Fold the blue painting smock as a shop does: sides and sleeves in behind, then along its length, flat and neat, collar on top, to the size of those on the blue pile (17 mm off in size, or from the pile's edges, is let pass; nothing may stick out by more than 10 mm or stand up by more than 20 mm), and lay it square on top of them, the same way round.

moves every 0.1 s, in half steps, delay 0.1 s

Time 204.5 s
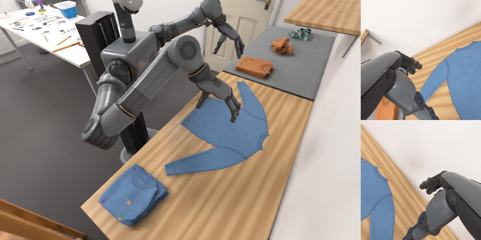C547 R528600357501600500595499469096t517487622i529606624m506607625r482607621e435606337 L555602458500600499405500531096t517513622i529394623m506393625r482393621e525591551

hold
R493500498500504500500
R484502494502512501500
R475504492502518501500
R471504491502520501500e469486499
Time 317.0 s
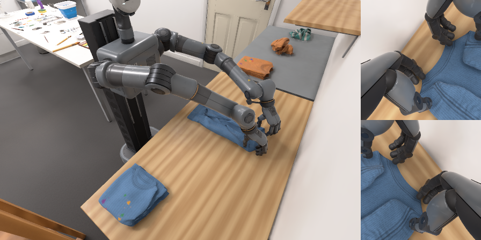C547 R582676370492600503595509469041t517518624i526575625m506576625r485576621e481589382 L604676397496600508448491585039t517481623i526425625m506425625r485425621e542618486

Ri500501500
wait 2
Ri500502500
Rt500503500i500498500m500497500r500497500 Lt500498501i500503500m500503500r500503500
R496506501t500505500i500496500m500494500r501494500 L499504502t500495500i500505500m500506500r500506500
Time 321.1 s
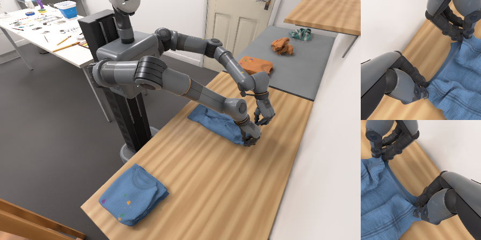C547 R574668376493600502595507471000t516539624i524551625m506551626r487548621e475578375 L597668403496600507449492586000t516464625i524448625m506449626r487452621e544616499

R476468518499498494500e471476474 L478468518493502498500
R476470518499496494500e471482472 L478470520495502497500
R478472518499496494500 L478472518495502497500
R480478513499498496500 L479476515496502499500
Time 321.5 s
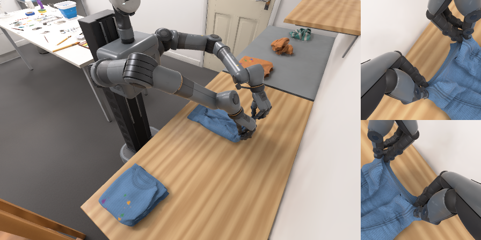C547 R569661380498600500596502473000t516539624i524551625m506551626r487548621e468572370 L592661407499600502451498587000t516464625i524448625m506449626r487452621e544614509

R484484512 L483484514498502499500
R492490508500500498500 L490492509
hold
hold
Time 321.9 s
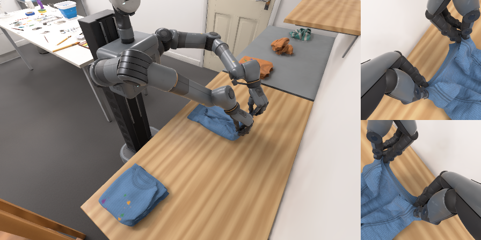C547 R566658382500600500596500473000t516539624i524551625m506551626r487548621e465568368 L589658409501600500452500588000t516464625i524448625m506449626r487452621e544612515

hold
R498500500
R496498501 L499496502
R493490504 L493488506
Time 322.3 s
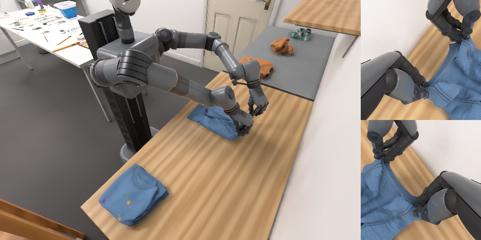C547 R566658382500600500596500473000t516539624i524551625m506551626r487548621e465568368 L589658409500600500452500588000t516464625i524448625m506449626r487452621e544612515

R488482509500498500500 L488480511500502500500
R482474512 L483476516
R479472515500498500500 L479474517500502500500
R476474518500498500500 L478472520500502500500
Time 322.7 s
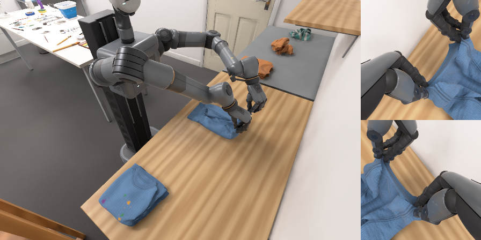C547 R563654384500600500597500474000t516539624i524551625m506551626r487548621e462566367 L586654412500600500453500588000t516464625i524448625m506449626r487452621e544611518

R476472518500498500500e478472501 L476470520500504502500
R472472521500496500500 L473470523
R470470522500496500500 L471470525500502500500
R467470524500496502500 L468468528500504500500
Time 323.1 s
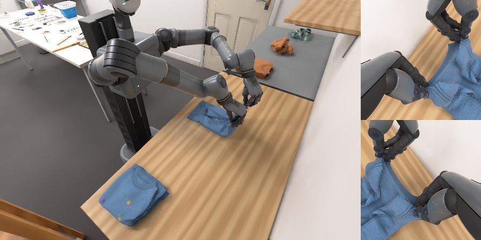C547 R557648389500600500597499477000t516539624i524551625m506551626r487548621e457560367 L580647416500600500455500589000t516463625i524448625m506449626r487452621e542607523

R465470527500496502500 L464468529
R464472529500496500500 L462472530500504500500e486476536
R464478529500496500500 L462478530500504502500e485476539
R463492527 L464490529500504502500e484484537
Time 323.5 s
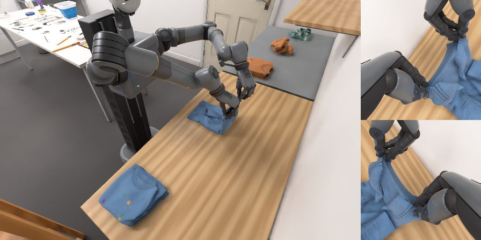C547 R550641395501600500598499480000t516539624i524551625m506551626r487548621e451555366 L572641423501600500457500590000t516463625i524448625m506449626r487452621e540603531

R465508527500496500500 L464506529500504500500e482486535
R467522526500496500500e491500498 L466522529500504500500e482492535
R465534527500496502500 L466534529500506502500
R467538526500496502500 L466540529
